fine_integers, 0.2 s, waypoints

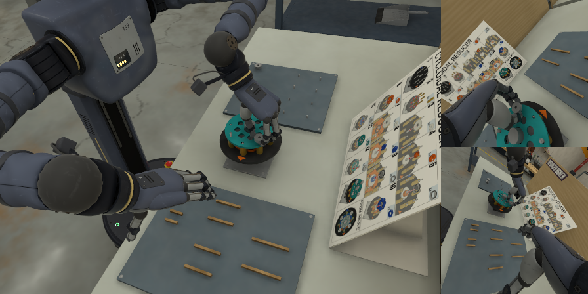R 539 -360 192, 0 0 -100, 34 94 0, 96, tips 15 -26 115, 21 119 115, 4 121 117, -12 121 113, -28 117 92. L 565 -59 117, 0 1 -100, -99 13 0, 17, tips 15 -31 125, 24 -62 126, 6 -63 125, -10 -40 58, -21 -40 53. Base. Camera 830 -571 707, -41 55 -73, 85 51 -9
53876,-36008,19222,5457,30925,21,9600,1511,-2634,11476,2137,11937,11519,401,12051,11661,-1203,12060,11277,-2824,11716,9197,56462,-5870,11659,-20655,23626,100,1681,1510,-3069,12473,2419,-6238,12578,556,-6262,12497,-972,-4016,5835,-2139,-4028,5273,0,0,0

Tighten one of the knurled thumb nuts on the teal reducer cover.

53887,-36045,19197,5459,30924,15,9600,1492,-2590,11455,2134,11940,11515,403,12018,11651,-1199,12063,11272,-2800,11722,9188,56363,-5895,11638,-14838,27717,6,185,1633,-4535,12074,2238,-5453,12288,570,-5750,12309,-987,-4009,5821,-2120,-4082,5186,13,3,0
